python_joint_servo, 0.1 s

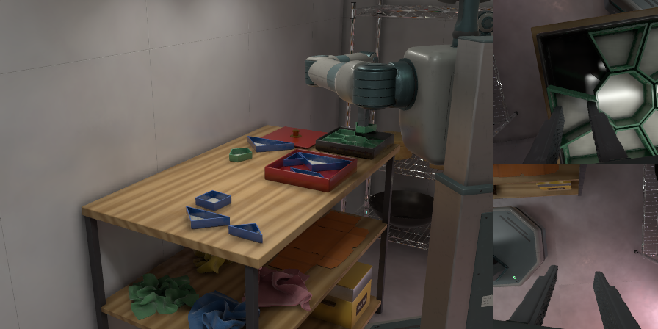R joints 126 65 -109 133 -70 90 32, 421 -320 227, 0 1 -100, 55 -84 0, 52. L joints 86 3 -88 61 -94 89 -78, 710 -38 69, -1 0 -100, -70 71 0, 35. Torso joints 627. Base. Camera -1235 878 637, 92 -21 -33, -22 -97 -1
right.servo_j([2.191, 1.127, -1.901, 2.316, -1.226, 1.567, 0.564])
right.gripper.move(0.052)
left.servo_j([1.507, 0.055, -1.542, 1.057, -1.634, 1.560, -1.364])
left.gripper.move(0.035)
torso.move(0.627)
base.move(0.000, 0.000, 0.000)

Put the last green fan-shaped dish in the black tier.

left.servo_j([1.476, 0.045, -1.556, 1.032, -1.647, 1.536, -1.383])
left.gripper.move(0.043)
